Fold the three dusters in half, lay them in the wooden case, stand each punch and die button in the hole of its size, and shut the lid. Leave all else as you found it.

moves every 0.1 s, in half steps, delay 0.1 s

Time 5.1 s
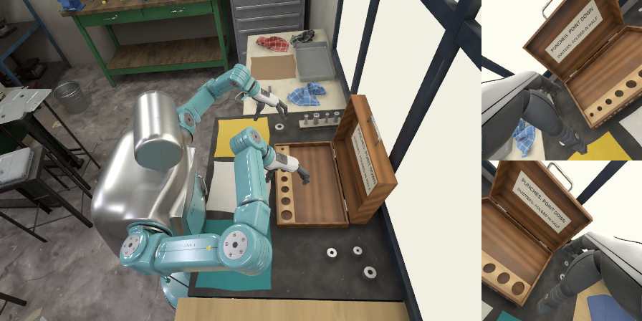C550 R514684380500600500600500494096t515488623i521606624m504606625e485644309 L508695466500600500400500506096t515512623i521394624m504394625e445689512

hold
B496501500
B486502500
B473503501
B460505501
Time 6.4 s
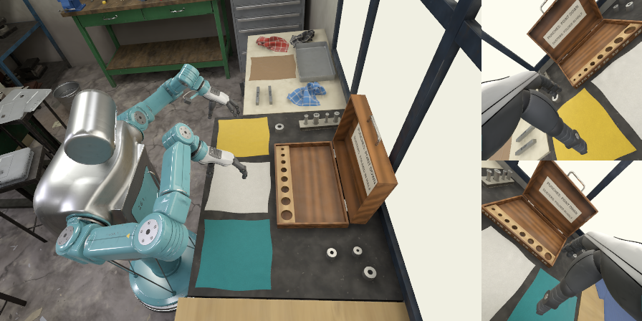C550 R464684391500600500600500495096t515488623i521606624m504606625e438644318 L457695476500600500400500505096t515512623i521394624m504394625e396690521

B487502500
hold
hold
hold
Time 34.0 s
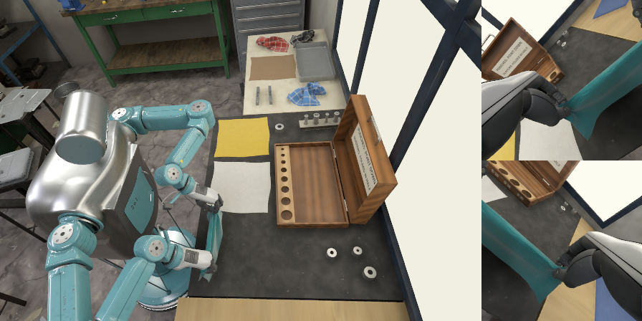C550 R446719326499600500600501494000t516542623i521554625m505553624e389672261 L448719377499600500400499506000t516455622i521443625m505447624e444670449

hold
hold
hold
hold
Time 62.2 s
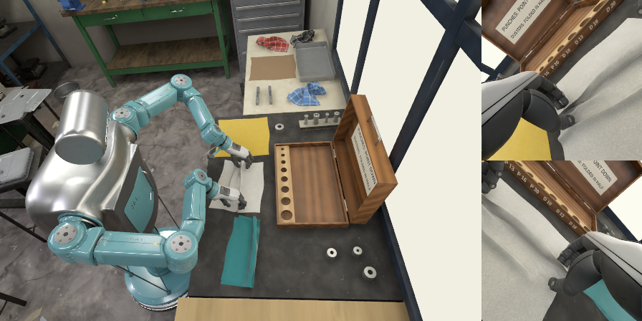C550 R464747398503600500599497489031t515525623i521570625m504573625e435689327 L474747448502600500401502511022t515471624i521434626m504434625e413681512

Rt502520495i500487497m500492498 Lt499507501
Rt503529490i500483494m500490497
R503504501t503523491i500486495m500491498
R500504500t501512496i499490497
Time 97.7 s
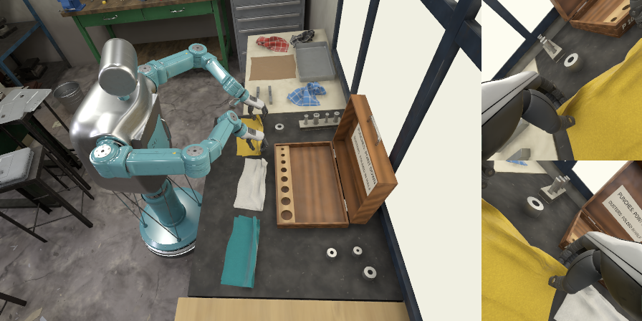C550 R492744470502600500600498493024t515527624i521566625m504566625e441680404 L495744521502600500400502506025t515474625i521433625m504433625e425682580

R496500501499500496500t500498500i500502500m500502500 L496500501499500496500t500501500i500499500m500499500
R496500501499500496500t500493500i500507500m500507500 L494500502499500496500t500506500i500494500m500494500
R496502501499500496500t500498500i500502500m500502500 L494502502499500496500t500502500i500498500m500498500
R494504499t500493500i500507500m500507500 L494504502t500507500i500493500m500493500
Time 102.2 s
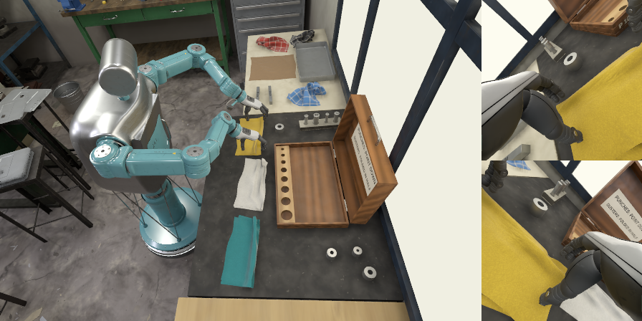C550 R487743471505600500600495494080t515499625i521594626m504595625e441680403 L493743521505600500400505507068t515497625i521414625m504414625e423683581

R509490499501500504500t500504500i500495500m500494500 L511490498501500504500t500494500i500501500m500501500
R509494499501502504500t500509500m500495500 L511496498501502504500t500491500i500507500m500504500
R507498500501506504500t500505500i500495500m500494500 L511498498501506504500t499500500i500503500m500503500
R507500500499506503500t500510500i500492500m500491500 L509498499499506503500t500497500i500505500m500505500
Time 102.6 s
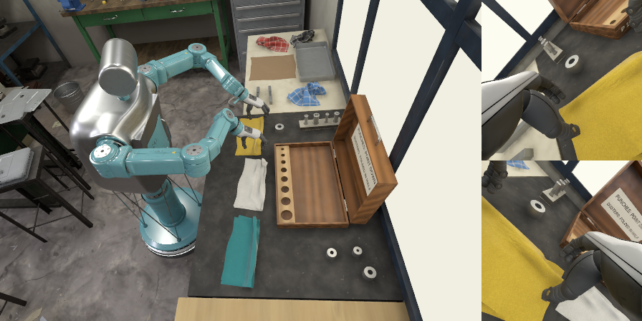C550 R488741471502600500600498493067t515506625i521589626m504589625e441679403 L495742521502600500400502507054t515488625i521420625m504418625e425682580

R507502500t500501500i500497500m500496500 L509500499t500497500i500503500m500505500
R506502498t500511499i500493500m500496500 L507502500
R506500498t500501500i500498500m500498500 Lt500496500
R504500499t500503500i500495500m500495500 Lt500491499i500507499m500503499
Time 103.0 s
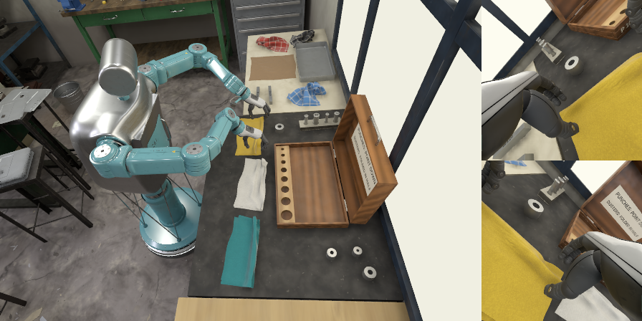C550 R490742471501600500600499491052t515514624i521582626m504583625e441679405 L496742520501600500400501510047t515486625i521423626m504423625e425682579

R503500501t500501500i500498500m500499500 Lt501479496i499515497m500507498
Rt501517497i500489498m500495499 L500500500501500502500t500496500i500502500m500501500
R500504500t500501500i500498500m500498500 L500502500t500506501i500494501m500497501
R500510500t500508499i500493499m500495499 L500510500
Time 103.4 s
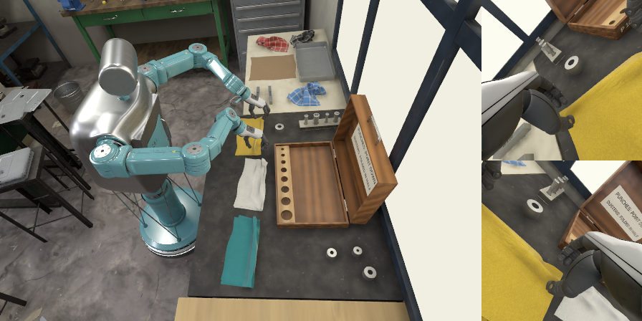C550 R490741471501600500600499491038t516523623i521574625m504578625e441679405 L496742520500600500400500510030t516474623i521431625m504427624e426682579

R500518500t499493501i500503501m500500501 L501518502
R500524500 L501524502i500498500
R500526500 L500526500
R500520500i500502500 L499520498
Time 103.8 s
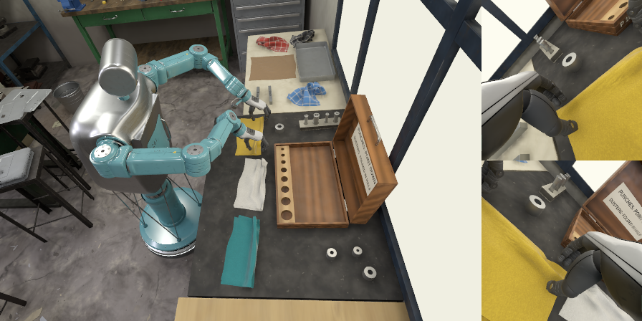C550 R490745471501600500600499491043t515518624i521576626m504577625e441681405 L496746521500600500400500509043t515482625i521424625m504424625e426683579

hold
L500504500
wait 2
Rt501498501
R500504500
L500506500t500500499
R500506500t501498500
hold
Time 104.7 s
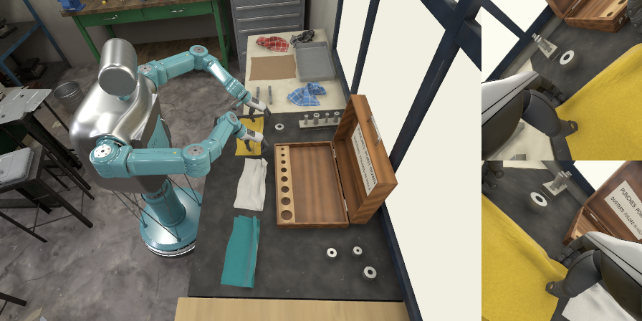C550 R490747471501600500600499491045t515517625i521577625m504577626e440682406 L496747520500600500400500510044t515483624i521424625m504424625e426684578

L500506500
hold
Rt501498500 Lt501500501
Rt501499500m500499500 L498508501t501498501i500502500m500502500
R498508501t501505500i500497500m500498500 Lt501497501i500503500
R496506501t500502500m500497500 L496508501t501489499i500507499m500504499
R494506502t501505500i500496500 L494508502t502476495i500515497m500508498
R496506501t502517497i500489498m500493498 L495508503499500498500t504465489i499522494m500512497
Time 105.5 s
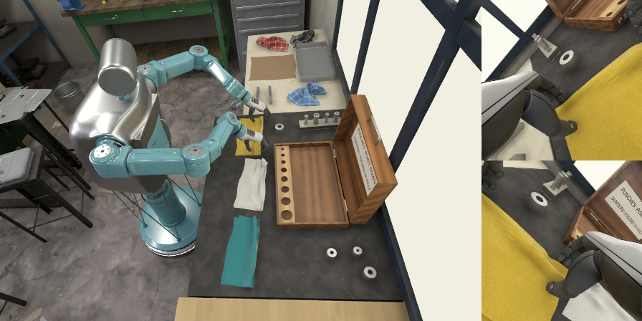C550 R490747471501600500600499491041t515519624i521575625m504576626e440682406 L496747520500600500400500510039t514481624i521427625m504426625e426684578

R496506501t503529492i499481495m500489497 L497506502t504470489i499518494m500511497
R497506499t504536487i499478493m500487496 L496504501t502485494i500511497m500509498
R497504499t503525490i499484495m501489497 L496504501t500497500i500505500m500504500
R494502499t501509497i500492498m500493499 L494506502t500501501i500503500m500502501
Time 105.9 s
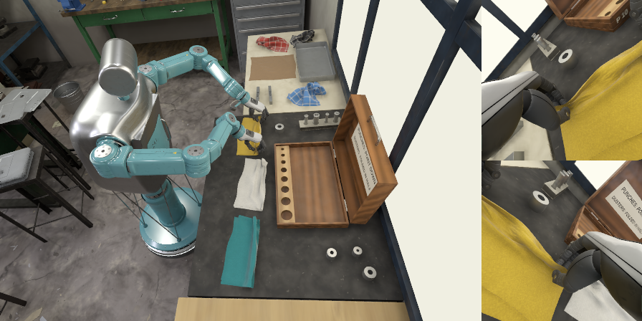C550 R489748471501600500600499491002t517544618i520558621m504565623e440682405 L495748520501600500400501510002t517456618i521441622m504438622e425685579

R494502499t501504500i500493499m500497501 L494506502t499502502i500503500
R496506501t500501501i500494500 L494508502t499503503i500502501m500501501
R494508502500500500500t500499501i500495499m500499501 L494506502t499504502i500500501
R492508503500500500500t500498502i500496500m500499501 L493508500500500500500t499502501i500502500m500501500
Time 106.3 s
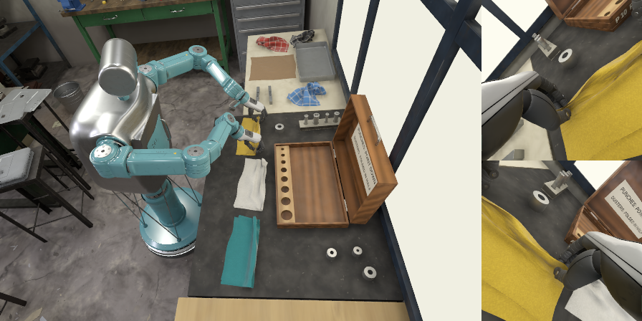C550 R488748471502600500600498491000t516545619i521559623m504559623e440682405 L494748521501600500400501509004t516459621i521442623m504439624e424685580

R491508501t500496502i500497500m500500501 L493508500i500502500m500502500
R491508501t500498502m500499501 L493508500t500500501i500503500
R489510502t500501500i500495499m500498500 L491510501t501494498i500508498m500504499
R489510502t500504499i500492498m500497499 L491510501t501486495i499513495m501506498
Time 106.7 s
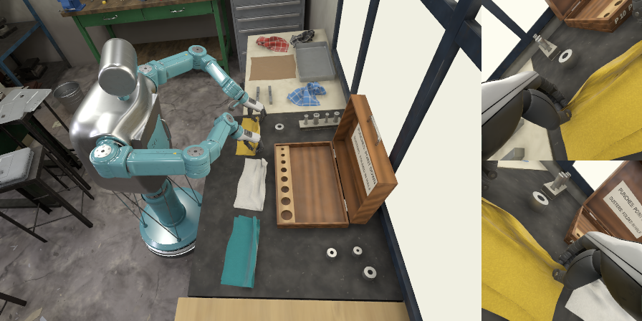C550 R487747471503600500599497490003t516541621i521560625m504559624e440682405 L494747521502600500400502509005t516461622i521440625m504440624e424685580

R489510502t501509496i500488496m500495498 L491510501501502502500t502482492i499516493m501508497
R489508502t501513495i499486495m500494498 L491508501t503478490i499519492m501509497
R489508502498500501500t502519491i499482493m501493497 L489508502501500502500t503475487i499522490m500510496
R489508502t503523488i499479491m501492496 L489510502t504474486i499523490
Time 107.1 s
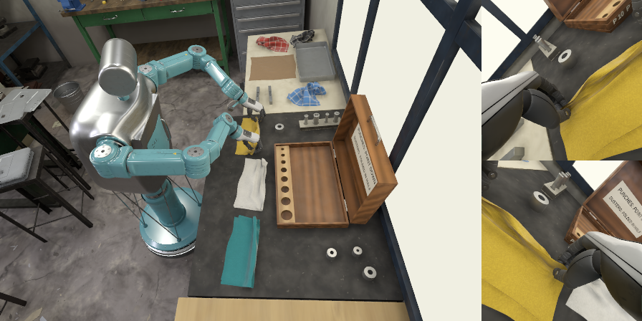C550 R486747471503600500599497490000t516544621i521558624m504556624e440682404 L493748521503600500401503510001t516458621i521441624m505443624e423685581

Rt503526485i499477489m501490495 Lt503473485i498524489m500511495
Ri499476489 Lt503472485i496524489
Rt504527485 Li498525489m501511495
R495506503501498502500m500489495 L495508503
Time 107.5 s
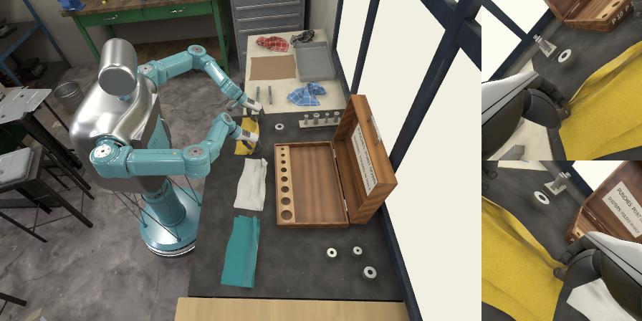C550 R486747471503600500599497490000t516545621i521558625m505555624e440682405 L492747521503600500401503510000t516457621i521441625m504444624e423685581

Ri497476489 Lt504471484i498526488m501512495
Rt503527484m500489495 L497510502i499527488
Ri497475488m500489495 Li499527487
Rt504528484 Lt503470483m500512494
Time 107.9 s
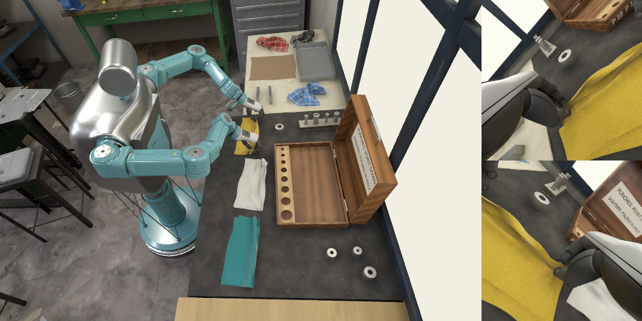C550 R485747471504600500599496490000t516545621i521557625m505554624e440682404 L492747521503600500401503510000t517457622i522442625m504445625e423685581

Li497527487
Rm500489495
hold
R497502499 L496506501t503469483
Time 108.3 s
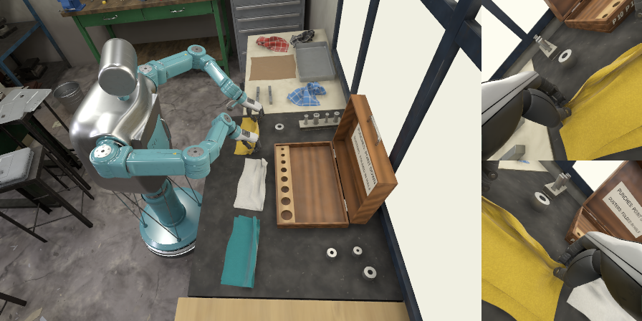C550 R485747471504600500599497490000t516545621i521557625m504554624e440682404 L492747521503600500401503510000t518457622i522442626m503446624e423685581

R497494499t504529484 L496498501i497527487
R498480501499500503500 L496484501
R501464502499500503500i498474487 L496468501i497528486m502511494
R503452501t504529483m501489494 L497454499501500502500t502469482
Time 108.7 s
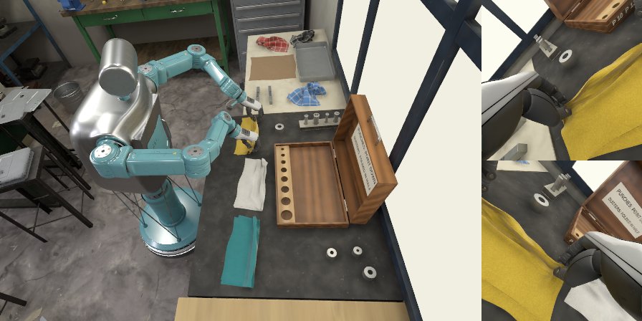C550 R485745471502600500600498490000t516545622i521557625m504554624e441681404 L491745521502600500400502510000t519456622i522442626m503448623e423684581

R504444499498500501500m501488494 L497448499
R504442499497500502500 L499442498m501510495
R504442502499498503500t504530483 L500440500
R506442501 L500440500498498501500e501472502
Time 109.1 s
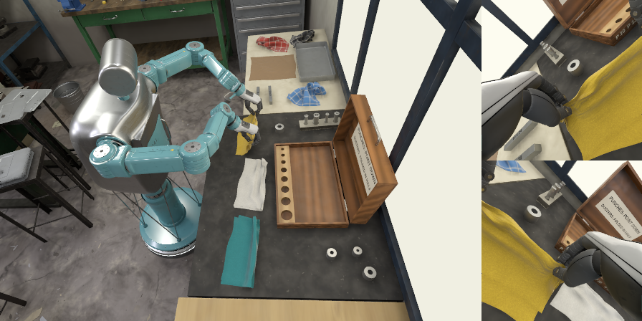C550 R486733471501600499600499491000t517545622i522557625m505554625e441675404 L491734521501600500400501510000t519456622i521442626m504449624e422680582

R506442498500498500500 L499442498t502469482e501470502
R508442497 L499442498500498500500
R509444499499498498500 L502444499
R511446498 L505448497502498499500
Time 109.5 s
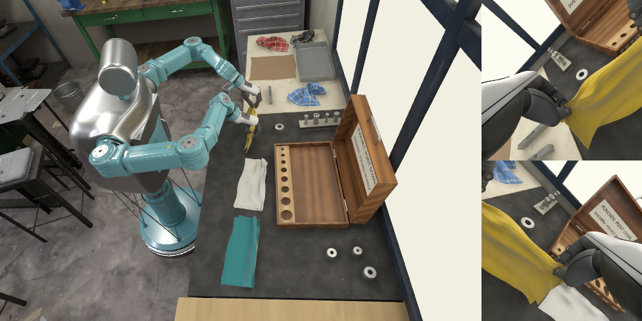C550 R487721471501600499600499492000t517545622i522557625m505554625e441668403 L491721521501600500400501508000t519456622i521442626m504449624e422675583

R511452498501498497500 L508452497
R511464498 L508462497499498498500
R509472499500498500500 L506472498499498498500
R504484499500498500500 L503484498
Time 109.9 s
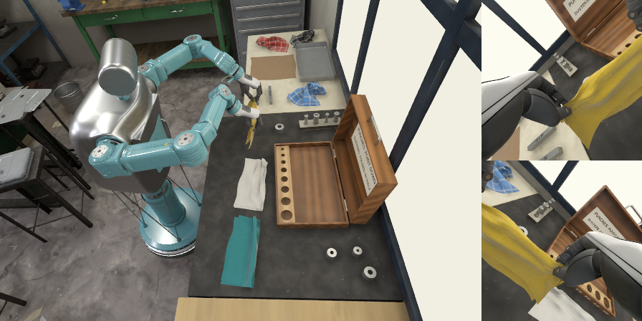C550 R489711471502600499600498493000t517545622i522557625m505554625e441663402 L492712520502600500400502507000t519456622i521442626m504449624e424671582

R502494499
hold
hold
hold
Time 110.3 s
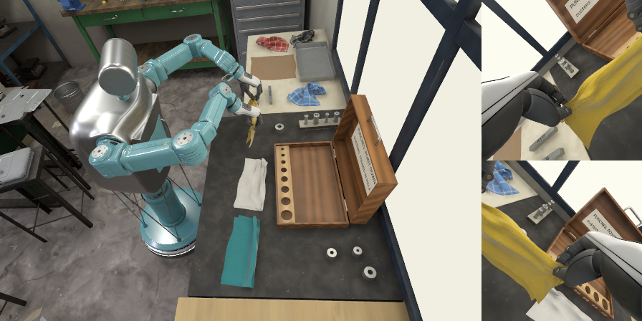C550 R490710471502600499600498494000t517545622i522557625m505554625e440661402 L492710520502600500400502507000t519456622i521442626m504449624e424671581

hold
hold
hold
hold
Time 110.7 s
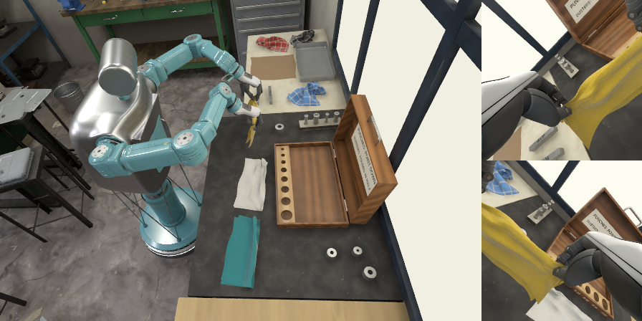C550 R490710471502600499600498494000t517545622i522557625m505554625e440661402 L492710520503600500400503507000t519456622i521442626m504449624e424671581

hold
hold
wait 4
B501498500
B503492500
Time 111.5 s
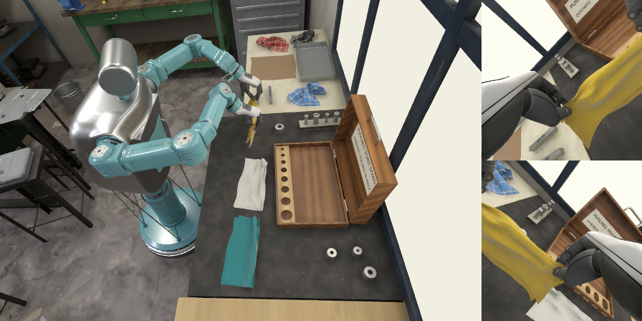C550 R490710471502600499600498494000t517545622i522557625m505554625e440662402 L492710520503600500400503507000t519456622i521442626m504449624e424671581

B507482501
B512471501
B517462501
B520454501
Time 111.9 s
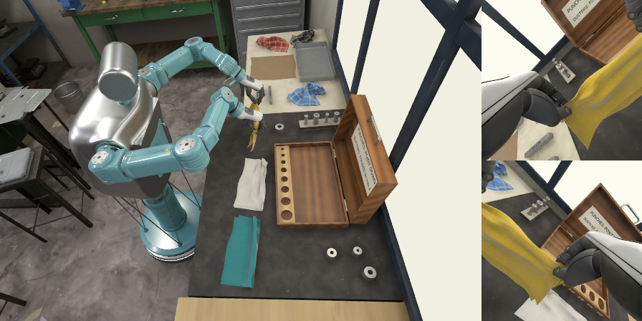C550 R493710462502600499600498494000t517545622i522557625m505554625e443661395 L495710511503600500400503506000t519456622i521442626m504449624e426671574

L502500499 B522447501
B524443501
B525442501
B525442502
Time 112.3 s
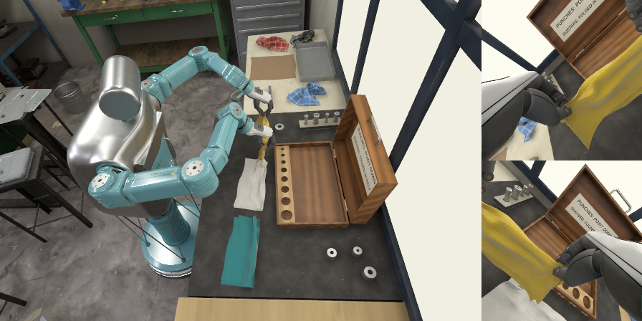C550 R501710437502600499600498495000t517545622i522557625m505554625e451661372 L504710486503600500400503506000t519456622i521442626m504449624e434671551

B524445502
B521450501
B518456501
B515465501
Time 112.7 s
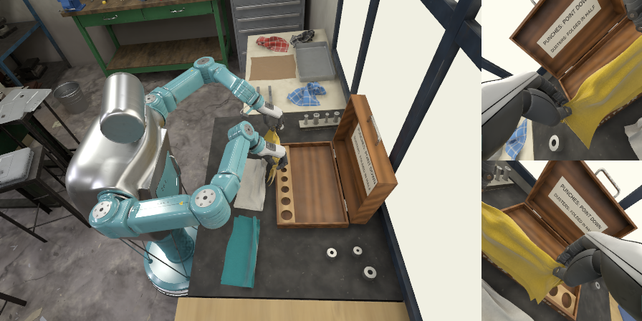C550 R510710413502600499600498495000t517545622i522557625m505554625e461662347 L512710462502600500400502506000t519456622i521442626m504449624e443671526

B511475501
B507485500
hold
hold
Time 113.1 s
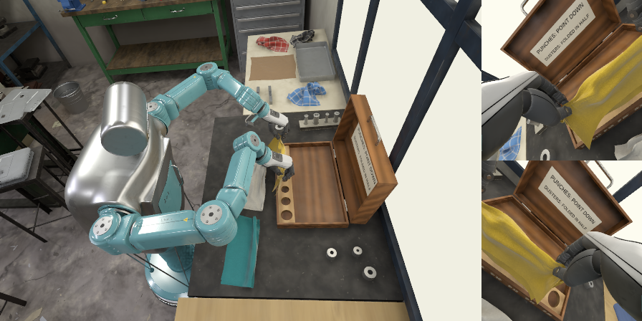C550 R514710403502600499600498495000t517545622i522557625m505554625e465662335 L516710453502600500400502506000t519456622i521442626m504449624e447671514

hold
hold
hold
hold
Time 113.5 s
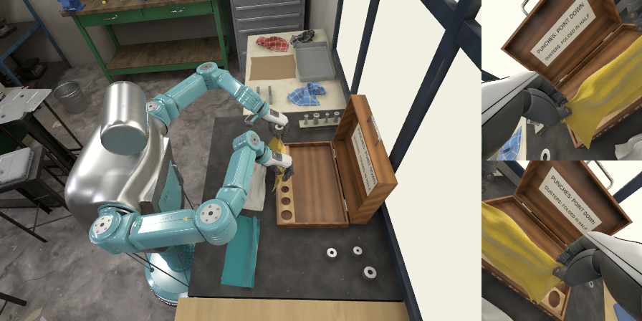C550 R513710404502600499600498495000t517545622i522557625m505554625e465662335 L516710453503600500400503506000t519456622i521442626m504449624e447671514

hold
hold
hold
hold
R506502498 L506502498
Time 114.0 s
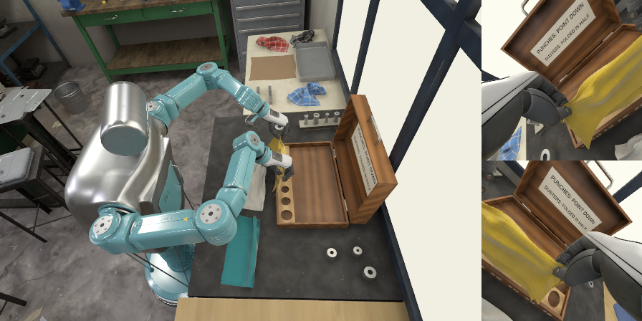C550 R514710404502600499600498495000t517545622i522557625m505554625e465662335 L516710453502600500400502506000t519456622i521442626m504449624e447671514

R512504497501500497500 L514504496501500497500
R520508494499502496500 L522506493499500496500
R525510491501502494500 L528510491498502494500
R531514492500502493500 L535512491500502493500
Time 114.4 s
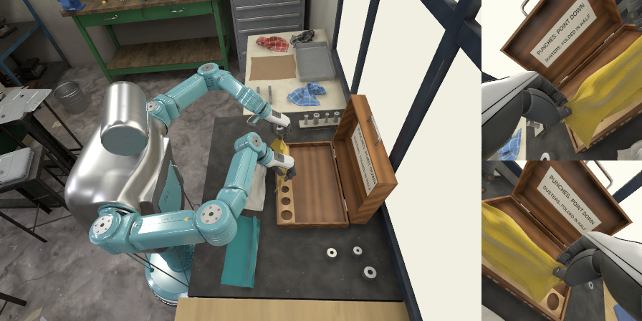C550 R516711403504600499600496495000t517545622i522557625m505554625e465662335 L518711452504600500400504506000t519456622i521442626m504449624e448671513

R535518491500502493500 L538516492500500493500
R537522495499500491500 L539520494500500493500
R537524498499500491500 L537524498499500491500
R535526499499500491500 L535526499499500491500
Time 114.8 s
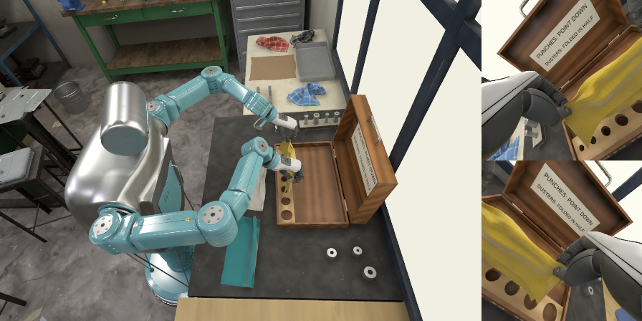C550 R523715402509600499599491494000t517545622i522557625m505554625e466665335 L526714451509600500401509506000t519456622i521442626m504449624e451673509

R534530497500500493500 L532530498499500491500
R532532498502500492500 L534532497499500491500
R534532497501500490500 L535532499499500491500
R534530497500500493500 L535530499500500493500
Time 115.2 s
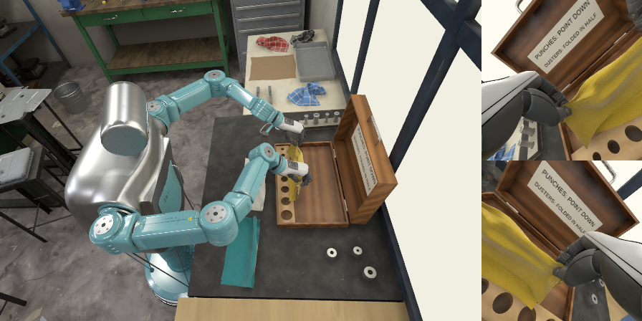C550 R531720401515599499599485494000t517545622i522557625m505554625e466669337 L534721450515599499401515506000t519456622i521442626m504449624e453677507

R535528499498500494500 L534528497498500494500
R535528499499500496500 L534528497499500496500e512508482
R535528499501500494500e498532518 L535528499499500496500
R536526496501500494500e496540517 L537526498500500493500
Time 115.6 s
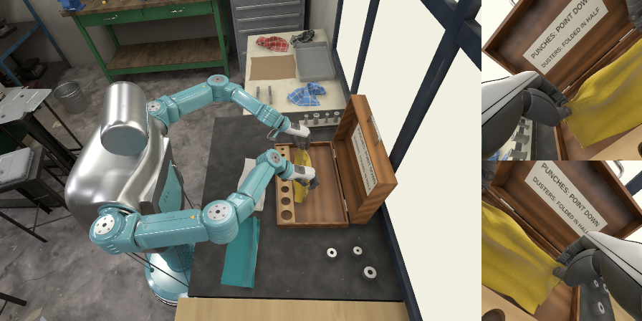C550 R538727401519598498598481494000t517545622i522557625m505554625e466673341 L541727450519598499402519506000t519456622i521442626m504449624e456680504

R536530496499500496500 L537528498
R536530496499500496500 L535528499499500496500
R535530499499500496500 L532530498
R535530499 L534530497501500497500
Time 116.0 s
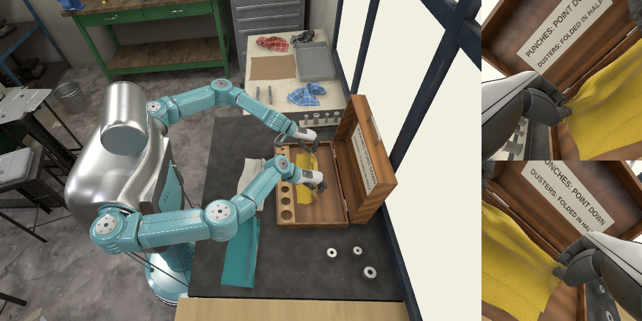C550 R546733400522598499597478494000t517545622i522557625m505554625e465680346 L549733449522598498403522506000t519456622i521442626m504449624e459683499

R532530498501500497500 L534530497501500497500
R529528498501500497500 L531528499
R526524500 L525524498
R520520501 L518518498
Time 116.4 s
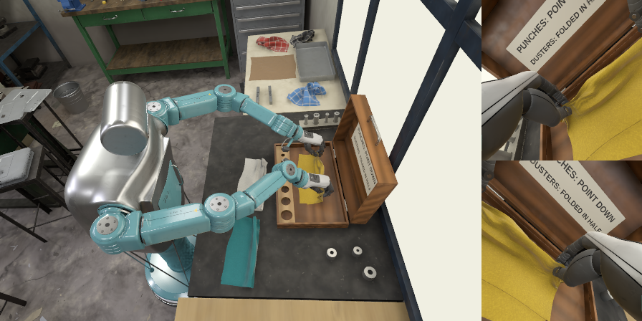C550 R553739399523597499597477494000t517545622i522557625m505554625e462684355 L556739449523597499403523506000t519456622i521442626m504449624e462687493

R513514498 L512514500499500498500
L507508500
L503502501
R502500499499500498500
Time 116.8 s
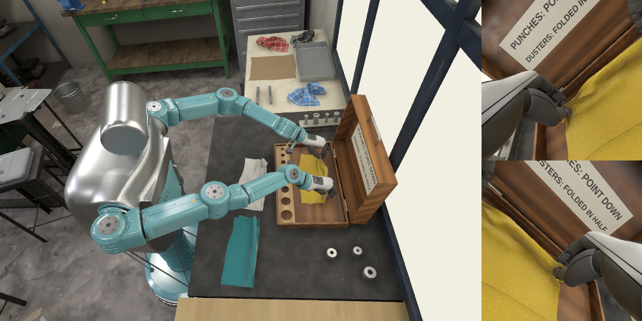C550 R556742399524597499597476494000t517545622i522557625m505554625e457687367 L559742449524597498403524506000t519456622i521442626m504449624e463688490

hold
hold
hold
Ri497474487 L503500501t502470483
Rt502521489i498481491m500492496 L506500501502500499500t500478489i498521491m501505497
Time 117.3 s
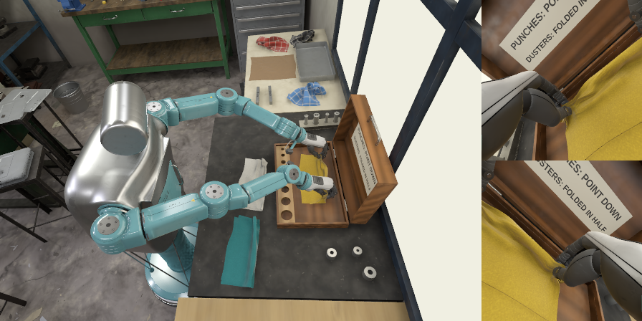C550 R556742399524597498597476494000t517545622i522557625m505554625e457687367 L559742449524597498403524506000t519456622i521442626m504449624e463688490

Rt500503498i499494497m499501499e503500493 L504500499t498496498i499508497m500497500
Rt498489502i498504500m499507500 Lt497510502i500498499m500491501
Rt498487503i495507501m499507501 Lt497512502i502497499m500490501
Rt500486503i497506501m500506501 Lt497513502m500492501
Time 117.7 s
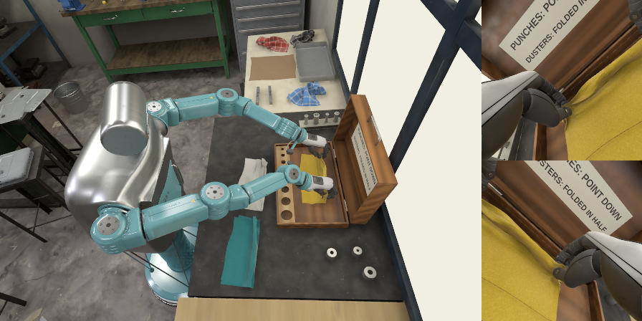C550 R556742399524597498597476494000t515543622i524556625m504557625e458687367 L560742449525597499403525506000t518458622i520442625m504445624e463688489

Rt500494501i498503500m500502500 Lt499506501m500497501
Rt500497500i499502500m500502500 Lt500504500i500496500m500497500
R500502500t500494500i500507500m500507500 L502502499t500507500i500492500m500493500
R499504498t500488500i500512500m500512500 L502506499t500513500i500487500m500487500
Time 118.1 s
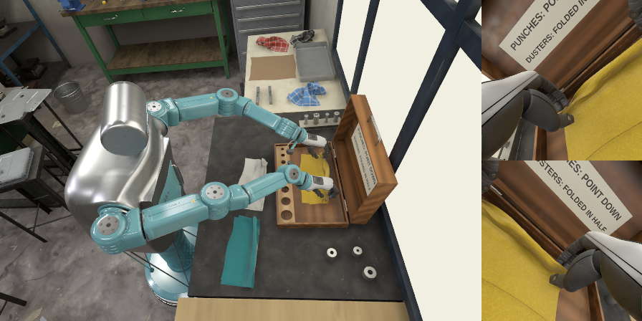C550 R556742399524597498597476494015t515531624i521562625m504562625e458687367 L560742449525597499403525506017t515469624i521438625m504437625e463688489

R497506499t500484500i500516500m500516500 L502508499t500516500i500484500m500484500
Rt500484500i500515500m500515500 L501506502t500515500i500486500m500486500
L501504502
R500500500t500493500 L501506502t500507500
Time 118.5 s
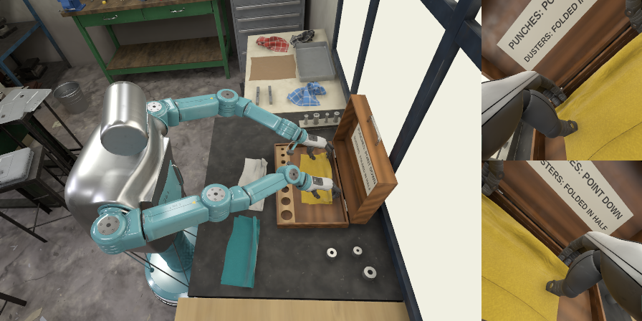C550 R556743399524597498597475494047t515516624i521578626m504579625e458687365 L560743448525597499403525506048t515484624i521421625m504421625e464689488

Rt500495500 L500508500
Ri500501500 L500508500t500506500
Rt500497500
Rt500497500
Lt501507500
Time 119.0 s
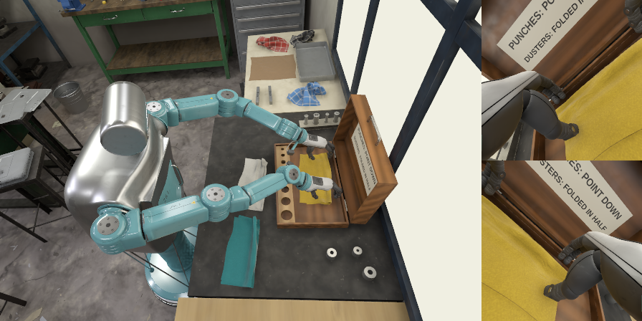C550 R556742399524597498597476494057t515510624i521583626m504583625e458687365 L561743448525597499403525506056t515488624i521417625m504417625e464689488

hold
Lt501507501
Lt501507501
L498510501
hold
Rt500497500i500501500m500501500
Lt501507500
R498504501t501496500 Li500499500m500499500
R497506502 L497510502
Rt501496499m500501500 Lt501508499
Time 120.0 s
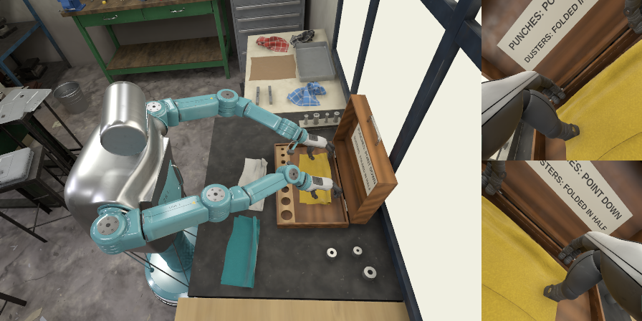C550 R555742399524597498597476494058t515510624i521584626m504584625e459687364 L561743448525597499403525506057t515489625i521417625m504417625e464689488

R497506502t501495499i500501500 L497510502
R494506502 L497510502
R494504502t500493500i500502500m500501500 L497510502t502507500
R494506502t500494501i500501500 L497508502i500499500m500499500
